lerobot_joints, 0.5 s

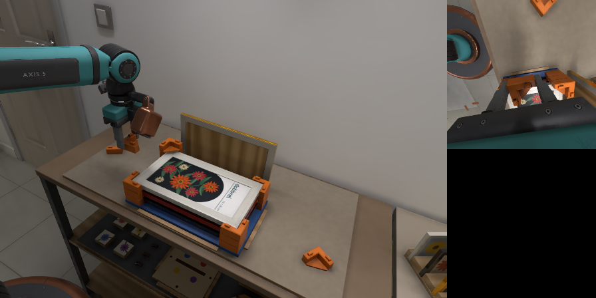R joints 17 -12 110 0 82 73, 514 -135 173, 0 0 -100, 100 1 0, 53. Camera -10 -648 645, 76 31 -57, 42 -90 8
{"j1.pos": 16.7, "j2.pos": -11.9, "j3.pos": 110.0, "j4.pos": 0.2, "j5.pos": 81.8, "j6.pos": 72.6, "grip.pos": 48}

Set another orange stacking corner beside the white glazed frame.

{"j1.pos": 25.1, "j2.pos": -15.3, "j3.pos": 116.7, "j4.pos": -0.3, "j5.pos": 78.6, "j6.pos": 66.8, "grip.pos": 39}
